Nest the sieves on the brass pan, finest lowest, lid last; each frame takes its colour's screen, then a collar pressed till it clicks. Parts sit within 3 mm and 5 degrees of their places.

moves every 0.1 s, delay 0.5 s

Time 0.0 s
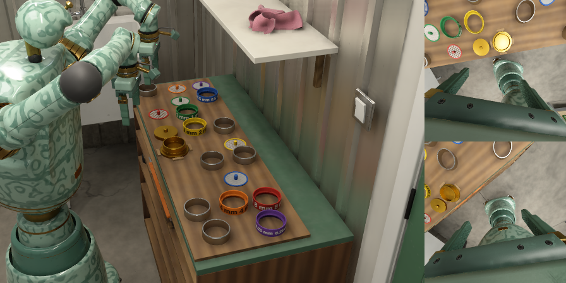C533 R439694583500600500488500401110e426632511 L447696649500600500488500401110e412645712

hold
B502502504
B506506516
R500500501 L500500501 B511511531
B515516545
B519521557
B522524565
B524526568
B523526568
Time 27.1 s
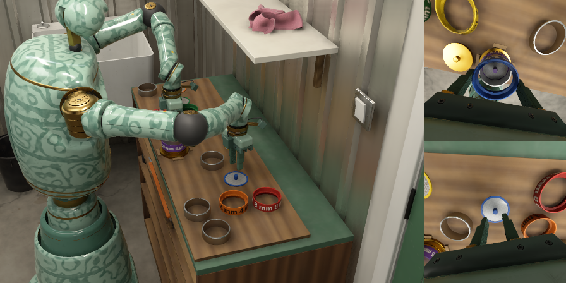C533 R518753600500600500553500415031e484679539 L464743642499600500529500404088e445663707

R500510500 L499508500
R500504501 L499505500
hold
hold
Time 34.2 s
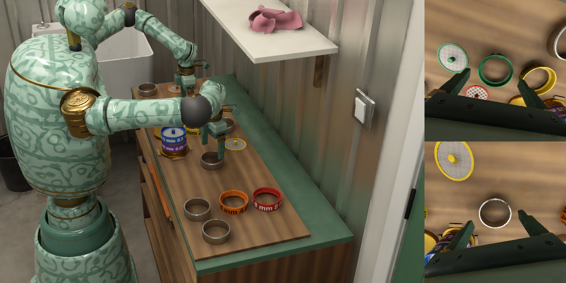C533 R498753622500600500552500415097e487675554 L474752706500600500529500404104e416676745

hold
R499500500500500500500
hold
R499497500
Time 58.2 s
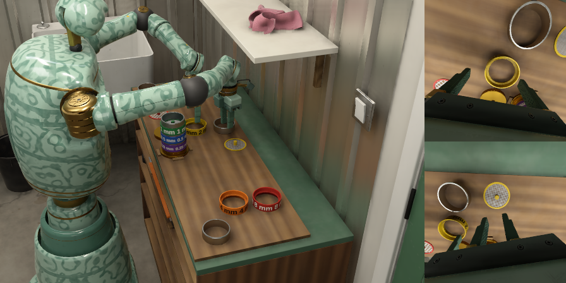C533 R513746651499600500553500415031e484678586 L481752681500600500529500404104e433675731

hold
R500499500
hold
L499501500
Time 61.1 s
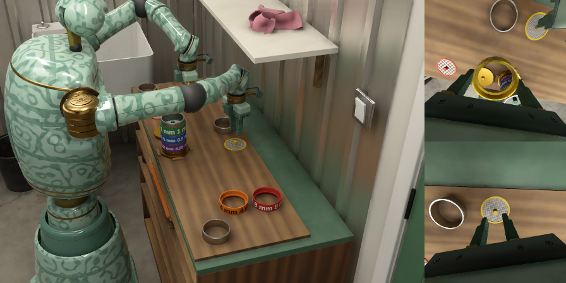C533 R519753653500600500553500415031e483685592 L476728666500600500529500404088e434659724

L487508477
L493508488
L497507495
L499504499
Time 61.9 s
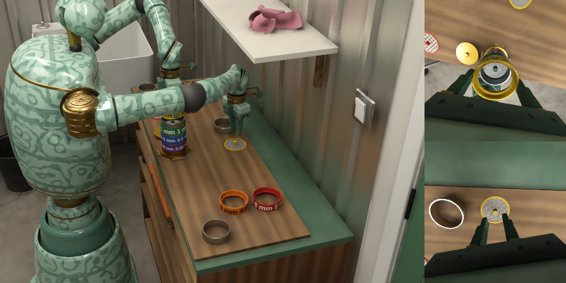C533 R519753652500600500553500415031e483685592 L464725642500600501529501404088e440650707

R499509499 L500505500
R499518499 L500510500
R499524499 L500512500
R500522500 L500511500
R499517500 L499510500
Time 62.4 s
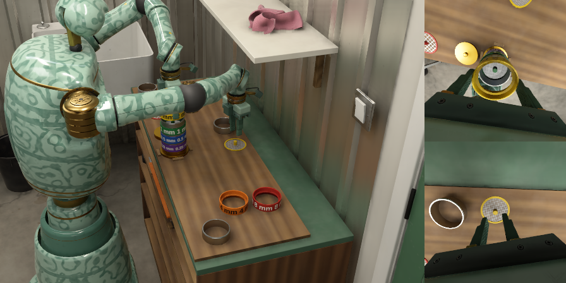C533 R519753652500600500553500415031e483685592 L464726642500600500529500404088e441651707

R499509500 L499509500
R499504500
hold
hold
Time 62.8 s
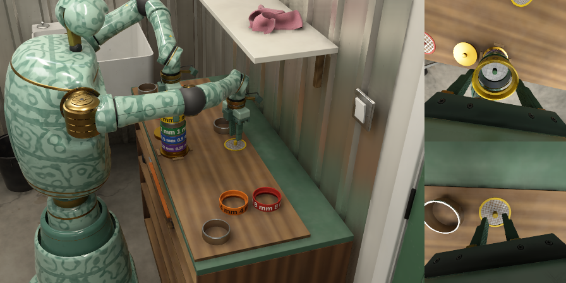C533 R519759652500600500553500415031e482689592 L464729642500600500529500404088e442653707

R500499500
R500499500500500500469 L499501500500500499521
hold
R500498500 L500500500
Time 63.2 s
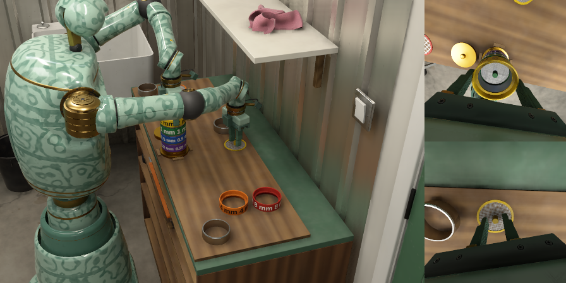C533 R519764652500600500553500415031e482692593 L464732642500600500529500404088e443655707

L500498500
R499496500 L500495500
R499490500 L499487500
R499481498 L499477502
R496473490 L496472512
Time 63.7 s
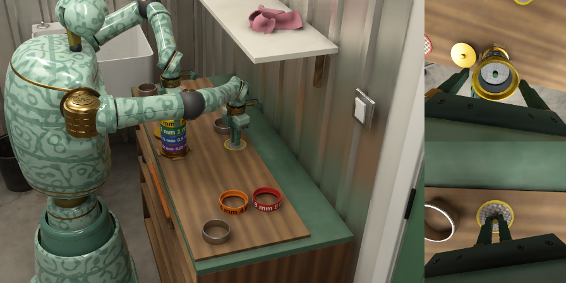C533 R519765652500600500553500415011e481692593 L464733642500600500529500404109e442655707

R491470482e510472471 L491475525500501500488
R487472474 L487486539
R484476470 L484498549500500501500
R481479469 L483507553
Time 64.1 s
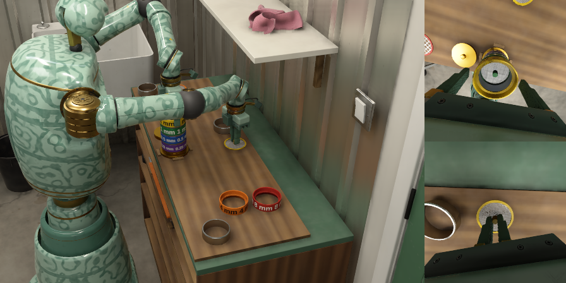C533 R519763652500600500553500415011e482691593 L464731642500600500529500404109e442653707

R478478471 L483511552
R474475478 L483514552
R472473485 L483516552
R470472494500500501500 L483516552
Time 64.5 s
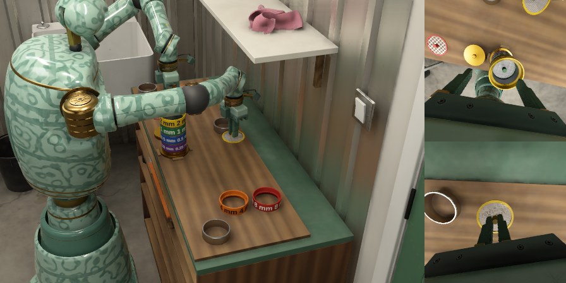C533 R517753648501600500553500415011e486681582 L462721649501600500528500404097e434648717

R469471501 L483517553
R469471505 L483516553
R469471507 L482516552
R468472508 L482516552
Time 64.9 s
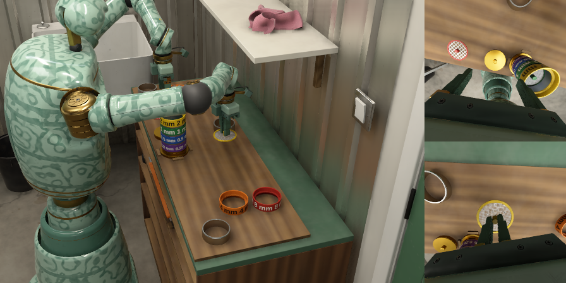C533 R509744635501600500553500415011e487671567 L455724670500600499529499404097e420653735

R466474509 L482517552
R465478510 L482517552
R463482510 L482516552
R461488510 L483516552502499501500
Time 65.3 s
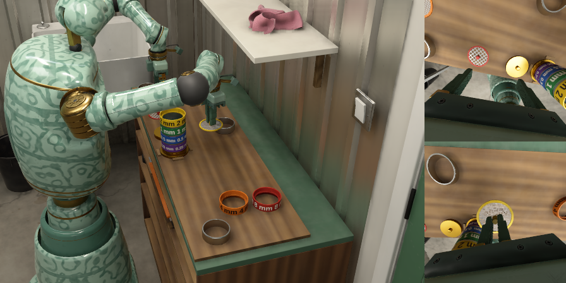C533 R495731634501600500553500415011e485662563 L448731694500600499528499404097e402663749

R461495510 L483516552
R468503509 L483517552
R477508506 L482517551
R487509503501500500500 L484515546
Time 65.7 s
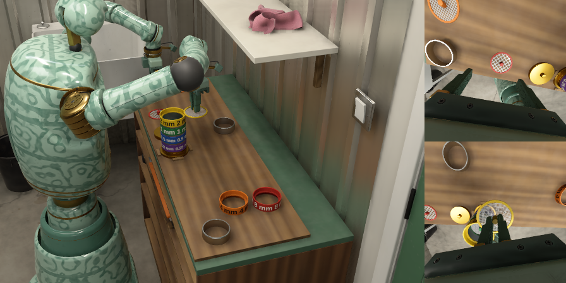C533 R482720637500600500553500415011e482652566 L442738715500600498528498404097e381674756

R495508501 L487513538
R499505500 L491512526
L494511517
L497507508
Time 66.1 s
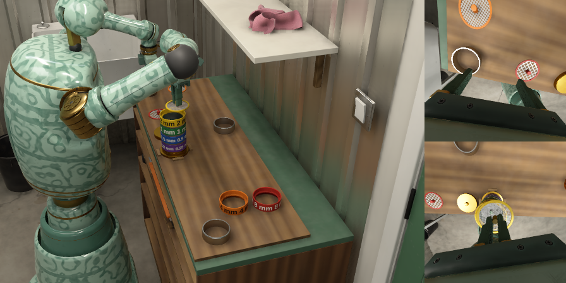C533 R467718641500600499553499415011e478647572 L435745736500600499529499404097e366682756

R500500499 L498504503
hold
hold
hold
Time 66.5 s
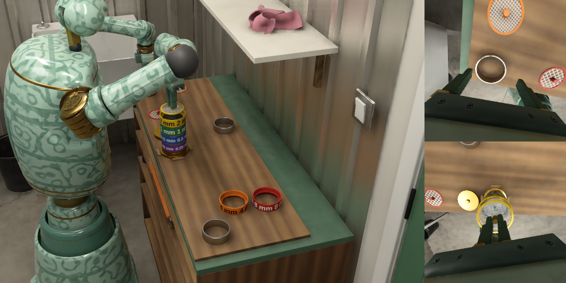C533 R464721642500600500553500415011e479648574 L430750752500600499529499404097e358686754

R499507500 L500508499
R499514500 L499517498
R500517500 L499521498
R500514499 L499519499
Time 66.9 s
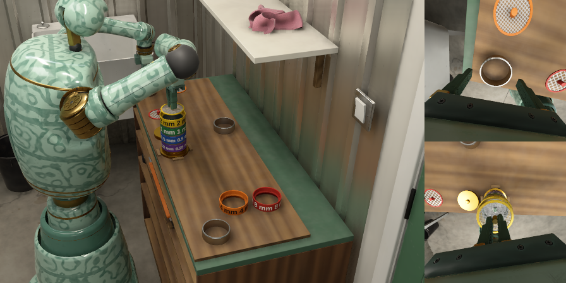C533 R464721642500600500553500415011e479648574 L430753754500600500529500404097e358686754

R499511499 L499514500
R499509499 L500509500
hold
L500501499500501500500
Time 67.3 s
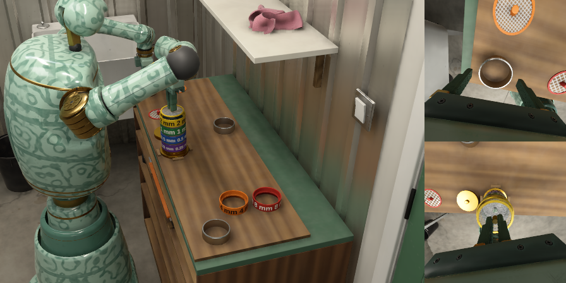C533 R463724642500600500553500415011e479650574 L429756754500600500529500404097e359686755

hold
hold
R500502500500500500515 L500499500500500500473
R500501500 L500498500
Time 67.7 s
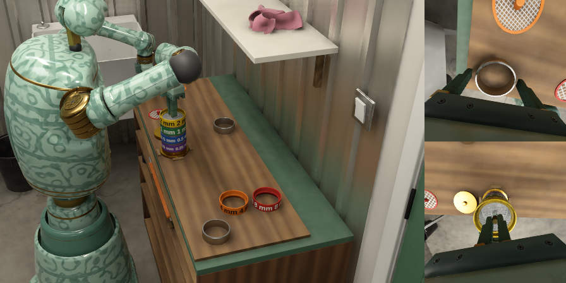C533 R464729642500600500553500415011e481652575 L429763754500600500529500404097e360686755

hold
R499496499 L499496500
R500490499 L499488499
R502484496 L500480497
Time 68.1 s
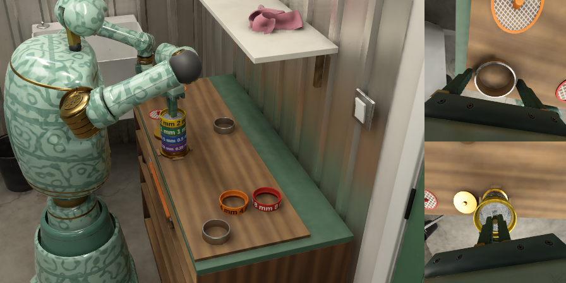C533 R464729642500600500553500415011e481652575 L430763754500600500528500404097e360686755

R510483484 L504472488
R519486470500500500540 L508469477
R526493460500500501540 L512471464
R529500456499500501540 L515475455
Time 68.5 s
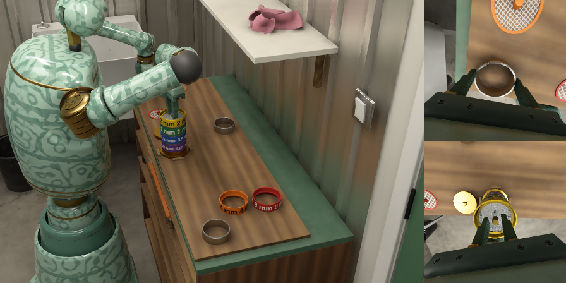C533 R464730642500600500553500415026e481653575 L430763754500600500528500404082e360686755

R529506456499500500537 L516478451
R528510456 L517480450
R528513456 L516481450e536482503
R528517457 L516480449499500499500
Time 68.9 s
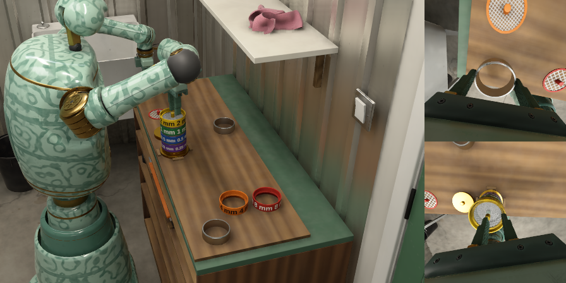C533 R468723636501600501553500415041e480650567 L431752749500600500528500404082e359685755

R527519458 L517480449
R526520458 L516481449
R527520459 L516480450
R527520459499500500500 L516480449
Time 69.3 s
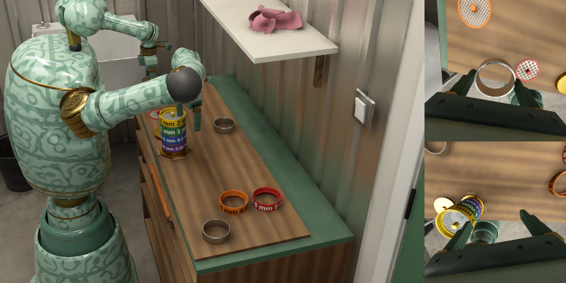C533 R480725618500600501553501415104e481654547 L437743730500600501528501404082e370681756

R526521458 L516480449
R526520459 L516480449
R527520459 L516480449
R526520460 L516481449
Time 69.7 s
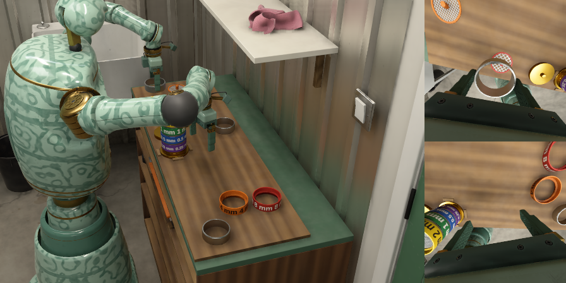C533 R491732601500600501553501415104e478663531 L443735710500600501528500404082e387673755

R523519464 L516481449
R519517470 L516481448
R514514479 L516483448
R509511486 L516486449
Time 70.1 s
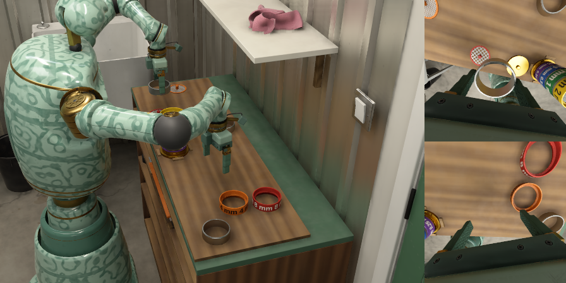C533 R503741584499600500553501415104e474671519 L449727689500600501528501404082e407662747

R504507494 L515492451
R501503498 L514497455
R499501500 L511503465
L507508475
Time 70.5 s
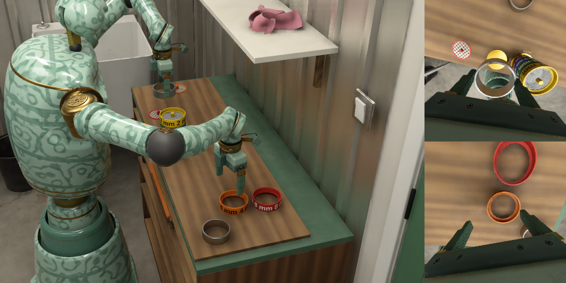C533 R512748571500600500553501415104e470677513 L455721671500600501529501404082e424652732

L504509487
L502507495
L500504499
L499503500
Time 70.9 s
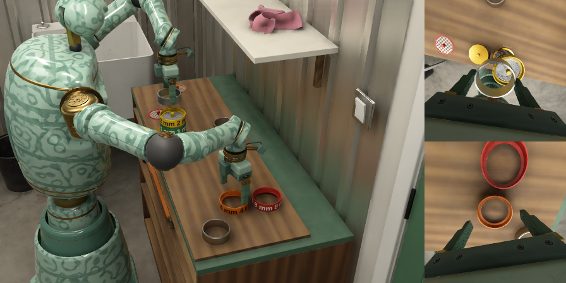C533 R515753566500600500553500415104e470679512 L462716649500600502529502404082e435647714

hold
hold
L500499500
hold
